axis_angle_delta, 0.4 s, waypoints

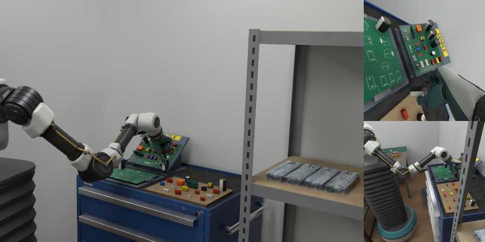R 590 -449 79, 12 -32 -94, 97 24 4, 16, tips 15 24 124, 15 64 125, 7 45 64, -10 41 58, -22 42 52. Base. Camera -1174 -1110 590, 93 31 -18, 32 -95 3

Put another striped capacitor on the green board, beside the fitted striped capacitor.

position: 2.6 13.8 -0.6; rotation: 0.83 0.38 0.40 0.1; gripper: 0.1; thumb: 0.0 0.8 -0.2; index: 0.1 -0.8 -0.2; middle: 0.0 0.0 0.0; ring: 0.0 0.0 0.0; little: 0.1 -0.1 0.0
base: 0.0 0.0 0.0
